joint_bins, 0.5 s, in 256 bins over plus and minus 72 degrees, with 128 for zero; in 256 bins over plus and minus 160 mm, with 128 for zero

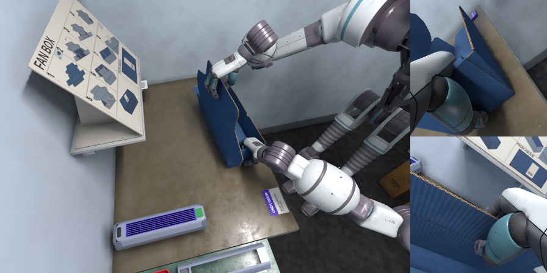R joints 41 46 -4 138 26 -104 46, 593 -347 273, 16 -5 -99, 93 -32 17, 0, tips 19 55 149, 32 71 153, 6 74 155. L joints 62 23 -60 105 64 -63 -45, 572 -151 27, 20 -15 -97, 22 97 -11, 27, tips 21 -40 152, 30 -87 154, 6 -89 154. Torso joints 474. Base. Camera 967 204 846, -29 -54 -79, -86 51 -3

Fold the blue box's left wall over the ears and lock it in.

128 128 128 128 128 128 128 0 128 128 128 128 128 128 128 128 128 127 128 128 127 128 129 127 26 128 133 129 128 125 128 128 126 128 128 128 128 128
